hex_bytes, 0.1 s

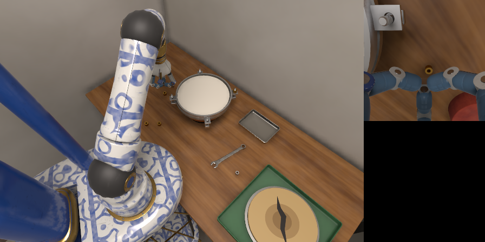R -136 754 700, -1 100 0, -89 -1 45, 8, tips 0 -12 131, 10 6 131, -11 6 132. Base. Camera 1642, -6 83 55, 100 7 0

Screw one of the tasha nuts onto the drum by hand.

7BC71575D7EA8007CCFFF800800800800800800800800800800800800
